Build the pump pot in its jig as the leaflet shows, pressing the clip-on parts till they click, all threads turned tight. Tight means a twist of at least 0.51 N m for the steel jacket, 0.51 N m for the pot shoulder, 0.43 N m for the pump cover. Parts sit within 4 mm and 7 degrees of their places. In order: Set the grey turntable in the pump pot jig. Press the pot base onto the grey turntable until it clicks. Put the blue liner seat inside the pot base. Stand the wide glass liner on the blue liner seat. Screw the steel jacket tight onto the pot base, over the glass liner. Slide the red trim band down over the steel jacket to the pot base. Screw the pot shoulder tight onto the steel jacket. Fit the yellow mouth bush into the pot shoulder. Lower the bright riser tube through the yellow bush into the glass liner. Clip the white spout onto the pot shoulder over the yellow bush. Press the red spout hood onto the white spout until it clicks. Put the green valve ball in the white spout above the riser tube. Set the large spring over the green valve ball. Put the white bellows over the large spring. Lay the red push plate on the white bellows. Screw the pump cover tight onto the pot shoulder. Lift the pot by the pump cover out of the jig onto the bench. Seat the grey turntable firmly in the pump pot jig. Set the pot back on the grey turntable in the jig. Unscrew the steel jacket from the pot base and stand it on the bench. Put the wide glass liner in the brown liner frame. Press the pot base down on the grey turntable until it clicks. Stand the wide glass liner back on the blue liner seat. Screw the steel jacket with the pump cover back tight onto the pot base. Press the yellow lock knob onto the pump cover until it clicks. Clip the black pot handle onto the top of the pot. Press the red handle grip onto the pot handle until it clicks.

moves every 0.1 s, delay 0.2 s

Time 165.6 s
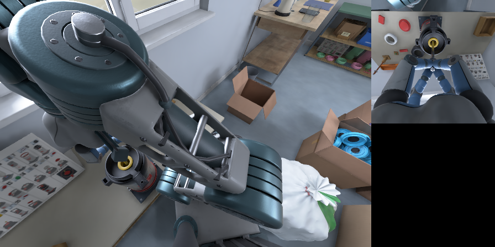C557 R452575285479597508402479493006t500486655i512500654m500512654r487500654e522552258

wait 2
R500499500
hold
R499502500
R498504500499500499500
R497505501
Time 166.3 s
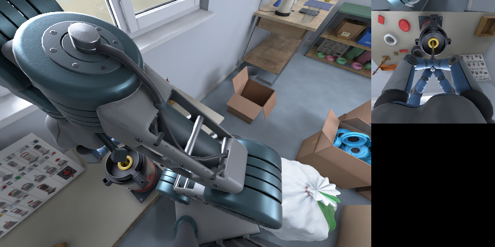C557 R451576285479597508402480493006t500486655i512500654m500512654r487500654e521552258

R497505501
R498505501500500499500
R498504501
R497505501500500499500
R497505501499500499500
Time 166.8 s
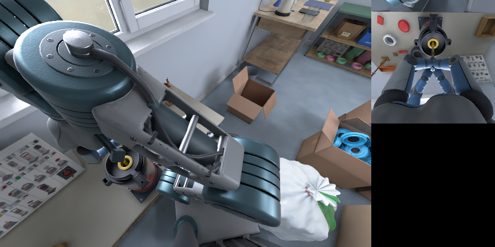C557 R450579285481598507402481493006t500486655i512500654m500512654r487500654e520552259

R499504500
hold
hold
R500499500
hold
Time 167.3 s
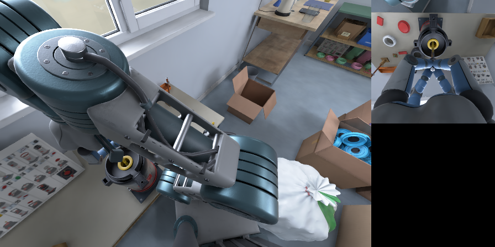C557 R449581285482598506402482493006t500486655i512500654m500512654r487500654e520551259

R498504501500500499500m500483490r521499487
R495511501500500498500i479499486
R492519502499500497500
R491526503499500496500
R490532504498500495500
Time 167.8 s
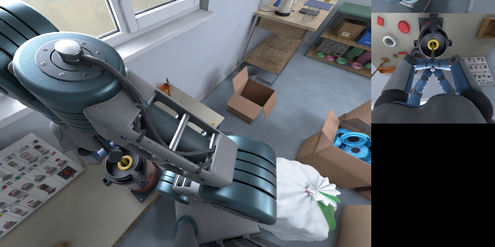C557 R447584286484599506401484493006t500486655i512500654m500512654r487500654e519551260

R490535502498500495500
R492536502498500495500
R493536501498500495500
R495535502498500495500
R496535501498500495500
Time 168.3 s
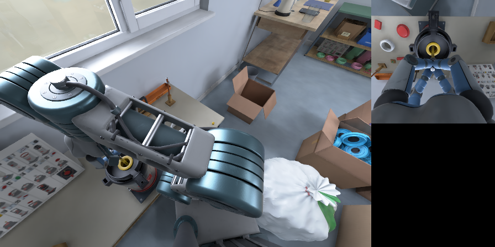C557 R443602287494600502400494494006t500486655i512500654m500512654r487500654e513549263

R498532500499500497500
R500527499
R502520499500500500500e498499496
R502514499
R501508499
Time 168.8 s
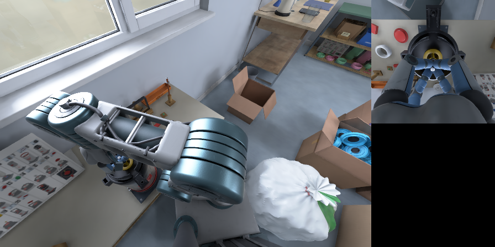C557 R441619287500600500400500494006t500486655i512500654m500512654r487500654e509547264

R500503500
hold
hold
hold
Rt500510495i480499487r520499487
Rt500505498i490500495m500492496r510500495
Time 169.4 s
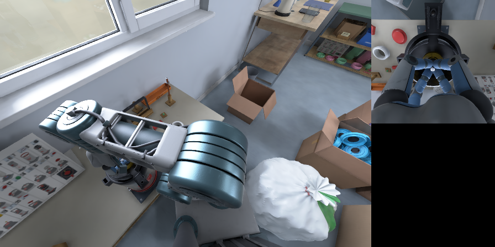C557 R442623287500600500400500494006t500486655i512500654m500512654r487500654e509548263

Rt500499500i501500500m500501500r499500500
R500493500
R500483500
R501479500
R501481500
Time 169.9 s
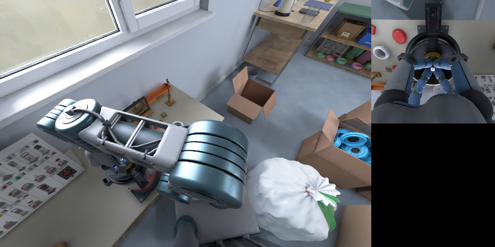C557 R442619287500600500400500494010t500485655i514500655m500514655r485500655e510548263

R500487500
hold
hold
Rt500501499i498500499r502500499
hold
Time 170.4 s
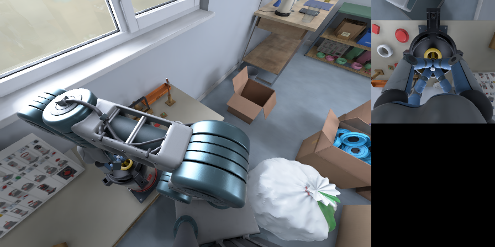C557 R442614287500600500400500494010t500485655i514500655m500514655r485500655e510548263

Rm500498499
R500501500
R500511500t500502500
R500521500
R500523500i497500498
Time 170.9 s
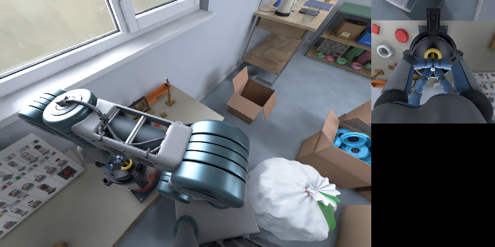C557 R442616287500600500400500494010t500485655i514500655m500513655r485500655e510548264

R501519500t500502499r503500498
R501511500
hold
Rm500497499
Rm500497498
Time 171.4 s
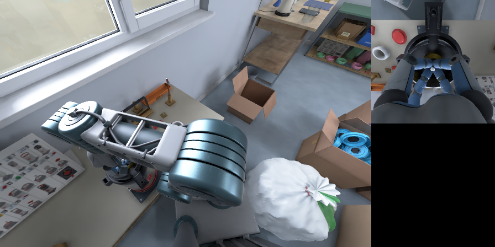C557 R442624287500600500400500494009t500485655i514500654m500513655r486500654e509548264

Rt500500499i498500499m500498498r502500499
Rt500492500i507500500m500508500r493500500
Rt500488501i511500501m500512501r489500501
Rt500488502i513500502m500514502r487500502
Rt500494502i508500503m500508503r492500503
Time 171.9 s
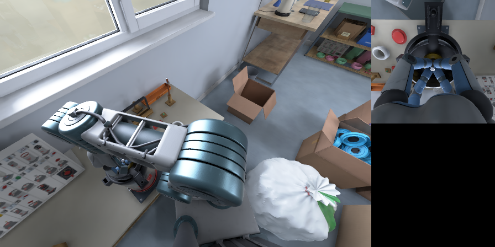C557 R442624287500600500400500494020t500479655i518500654m500518654r481500655e509548264

Rt500498502
R500500500
R500493500t500504499i493500497m500492497r508500497
R500483500t500511495i482500492m500482492r519500492
R500477501t500499500i501500500m500501500r499500500
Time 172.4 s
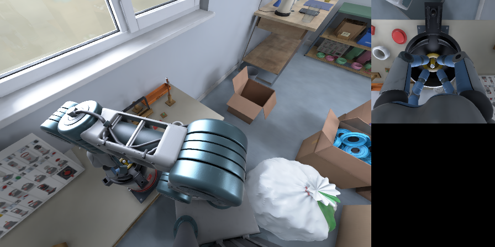C557 R442622287500600500400500494032t500474657i525500657m500525657r474500657e510548264

R500478501t500496502i507500503
R500486500
R501494500
Ri502500501m500502501r498500501
R500500500
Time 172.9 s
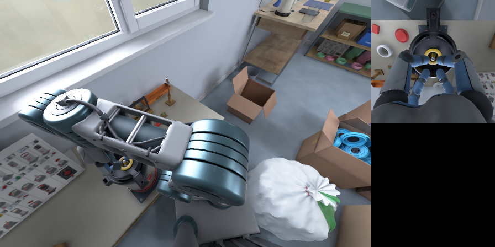C557 R442614287500600500400500494033t500474657i526500657m500525657r474500657e510548264

hold
hold
R504498510500502500500
R509496522500505500500
R513495533500509500500
R515494538500513500500
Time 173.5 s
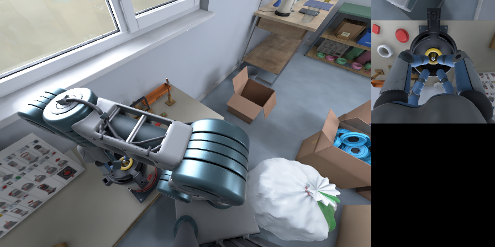C557 R443613290500600500400500496034t500474658i527500658m500526657r473500657e511548265

R515495540500515500500e495500504
R515496540500514500500
R514499535500512500500
R512502530500511500500
R508506521501507499500
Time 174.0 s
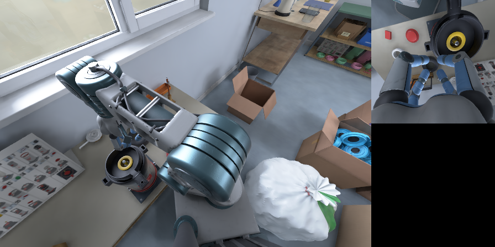C557 R451610310500600499402500519034t500474658i527500658m500526657r473500657e509548268

R505509514501504499500
R503507506
hold
hold
hold
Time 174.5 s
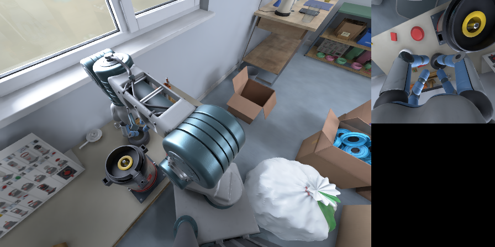C557 R454614318500600500404500529034t500474658i527500658m500526657r473500657e508547270

hold
hold
B499500496
B496500487
B493500474
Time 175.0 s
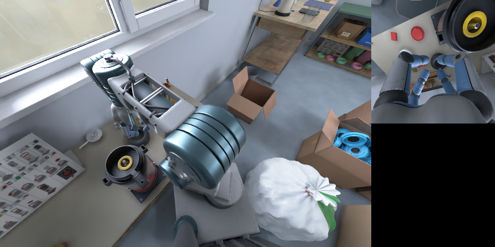C557 R454613318500600500404500529034t500474658i527500658m500526657r473500657e508547270

B489500463
R501500501 B486501454
B484501446
B482501441
B481501435
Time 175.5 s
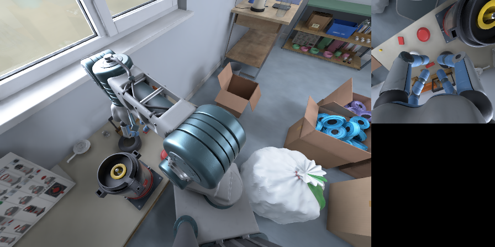C557 R454614318500600500404500529034t500474658i527500658m500526657r473500657e508547270

R500499500 B480501433
B481501433
B482501436
B483501440
B485501447
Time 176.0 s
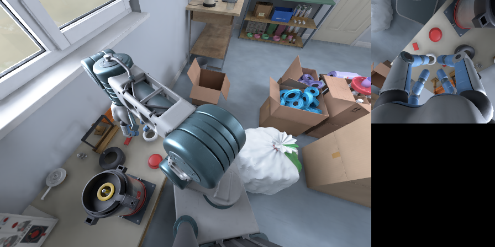C557 R454613319500600500404500529034t500474658i527500658m500526657r473500657e508547270

B488500457
B492500468
B495500479
B498500490
R499500499 B494500496
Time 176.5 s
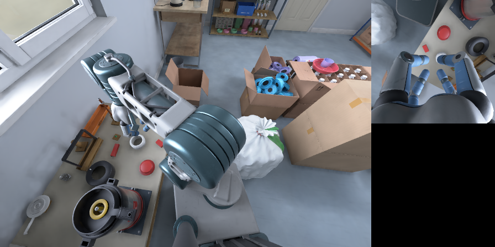C557 R454613319500600500404500529034t500474658i527500658m500526657r473500657e508547270

B484500498
B472500501
B461500507
B452499508
B445499508
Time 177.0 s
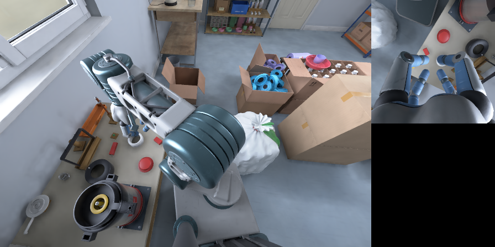C557 R454613318500600500404500529034t500474658i527500658m500526657r473500657e508547270

B440499506
B437499505
B437498505
B439498504
B443498502
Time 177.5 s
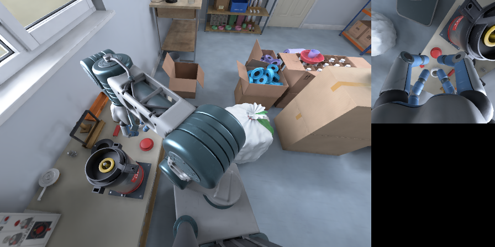C557 R454613318500600500404500529034t500474658i527500658m500526657r473500657e508547270

B449498500
B457499499
B467499498
B478499498
B490499499
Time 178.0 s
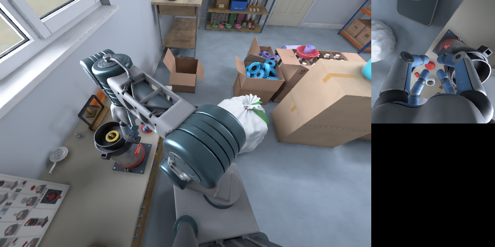C557 R454613318500600500404500529034t500474658i527500658m500526657r473500657e508547271

B498499501
B500499508
B498499517
B496499526
R500500499 B496499533
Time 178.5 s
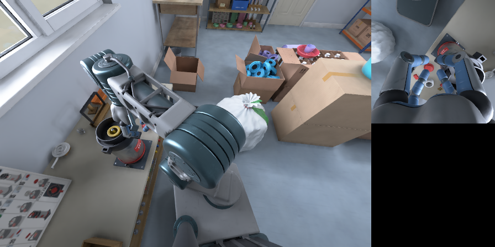C557 R454613318500600500404500529034t500474658i527500658m500526657r473500657e508547270

B495498540
B494498546
R500500498 B493498552
B492498557
B491498562
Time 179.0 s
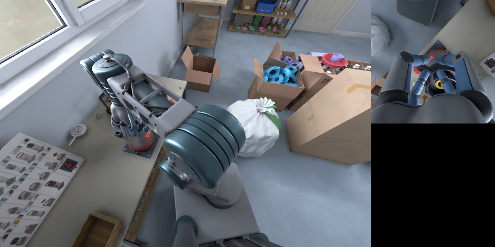C557 R454613318500600500404500529034t500474658i527500658m500526657r473500657e508547270

R500499499 B490498566
B490498570
B490498573
B490498576
B490498578
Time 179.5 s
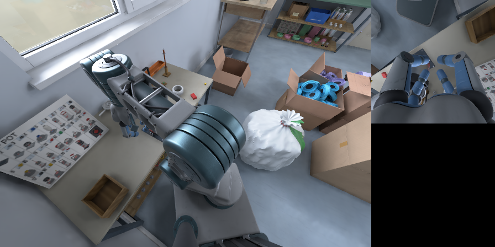C557 R454613318500600500404500529034t500474658i527500658m500526657r473500657e508547270

B489498580
R500500500 B489498580
B489498579
B490498578
B490497576
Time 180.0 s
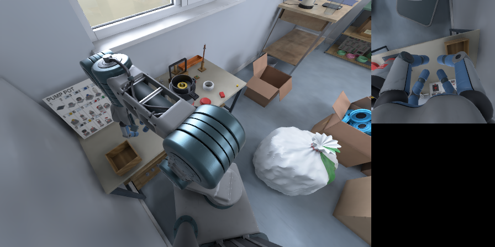C557 R454613318500600500404500529034t500474658i527500658m500526657r473500657e508547270

B491497574
B491497570
R501500501 B492497566
B492497561
B493497557
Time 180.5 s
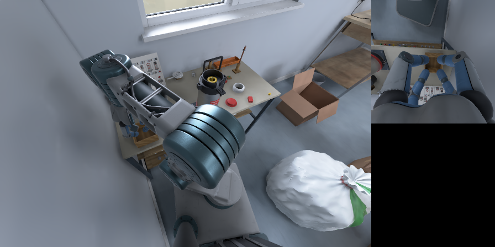C557 R454613318500600500404500529034t500474658i527500658m500526657r473500657e508547270

B494497551
B495497546
B496497540
B497497533
R501500501 B498497526
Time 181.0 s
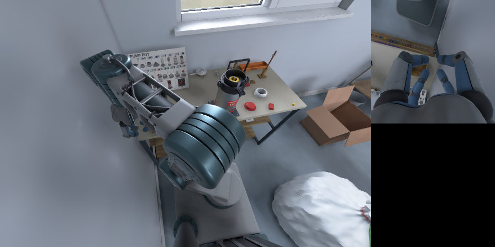C557 R454613318500600500404500529034t500474658i527500658m500526657r473500657e508547270

B499497519
B500497512
R500500501 B503497505
B511497502
B523498503
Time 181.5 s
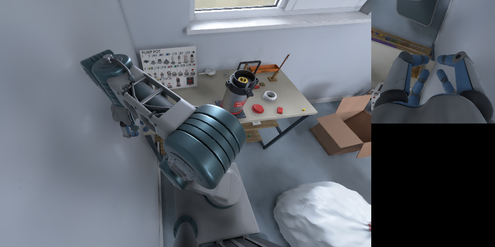C557 R454613318500600500404500529034t500474658i527500658m500526657r473500657e508547271

B535498510
B544499513
B552499513
B559500512
B562501511
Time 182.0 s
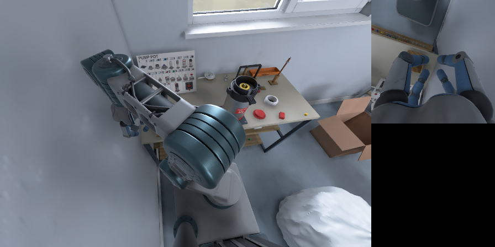C557 R454613318500600500404500529034t500474658i527500658m500526657r473500657e508547271

B562501510
B560501508
B555501507
B547502507
B538502506
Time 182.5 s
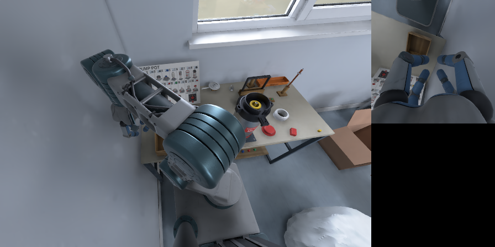C557 R454614318500600500404500529034t500474658i527500658m500526657r473500657e508547270

B527502503
B514502501
hold
hold
hold
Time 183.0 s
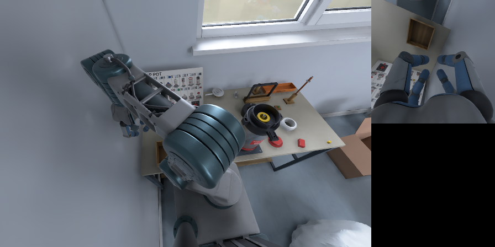C557 R454613318500600500404500529034t500474658i527500658m500526657r473500657e508547270

hold
hold
hold
hold
hold
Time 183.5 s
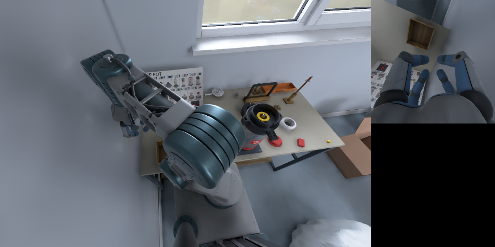C557 R454613318500600500404500529034t500474658i527500658m500526657r473500657e508547270

hold
R509505510500501500500t500505500i495500500m500496500r505500500 B500500500
R519510520500502500500
R528515530500505500500t500505500i495500500m500495500
R533517535500508500500t500501500i498500500m500499500r501500500
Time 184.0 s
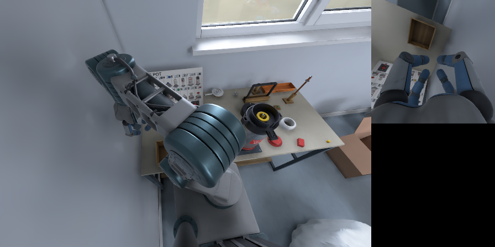C557 R458616322500600500405500530028t500477658i524500658m500524657r476500657e508548271

R536519539500513500500t500506498i491500497m500492497r508500497
R537520540500517500500t500501500i498500500m500498500r502500500
R537520540501519500500t500506498i492500497m500492497r508500497
R537520540501520500500t500498501i503500501m500501501r498500501
R537520539501520499500r498500501
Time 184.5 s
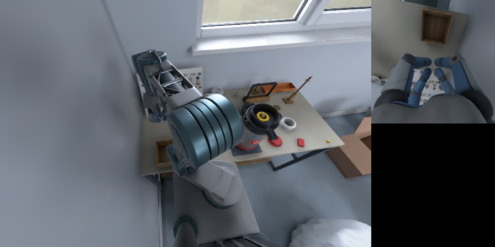C557 R477626343500600499415500553018t500482657i518500657m500518656r482500656e508547279

R537519540501520499500m500503502
R537519540501521500500i502500501
R537520540501521500500
R537520540503520501500
R537520540506520502500
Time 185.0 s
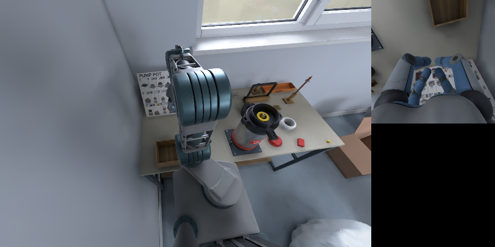C557 R497637364500600499441500581021t500480657i520500657m500520657r480500657e507546298

R537519539507520503500
R537519539506520504500
R536520540506521504500
R536520540506521504500
R536520540506520505500
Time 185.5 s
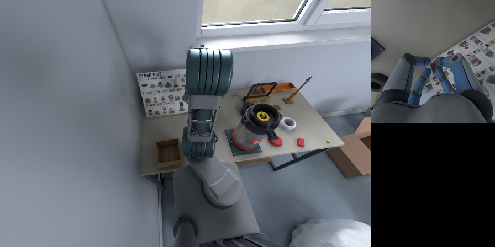C557 R517648385496599509475490596021t500480658i520500658m500520657r480500657e515548316

R537520540506520505500
R537520541506520506500
R536519541506520506500
R536520541506520507500
R535520541505519507500
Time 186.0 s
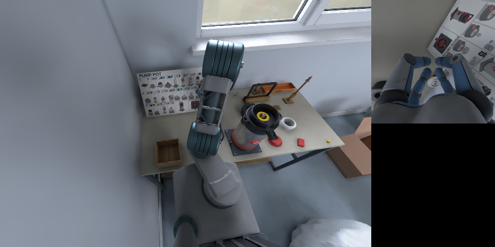C557 R537659407492598520514481597021t500480658i520500658m500520657r480500657e528554336

R535520541504519507500
R534520541503518507500
R534520541502515505500
R533520541500511503500
R527519538500507502500
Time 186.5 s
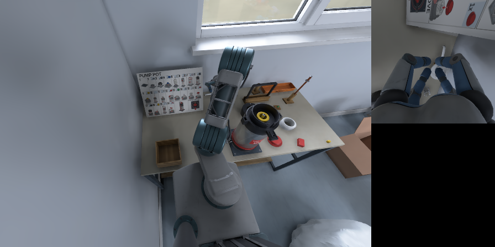C557 R556670429489595528547480586021t500480658i520500658m500520657r480500657e545568353

R521517534501504501500
R512513529
R504510524
R499506514501500500500
hold
